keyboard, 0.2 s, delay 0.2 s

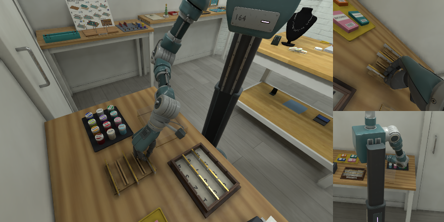R -61 550 319, 1 100 0, -82 1 -58, 0, tips 15 40 124, 24 55 126, 6 54 126, -10 40 63, -20 38 55. Base. Camera 586, 2 69 72, 100 -4 0

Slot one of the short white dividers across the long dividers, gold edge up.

> d5 r25 s2
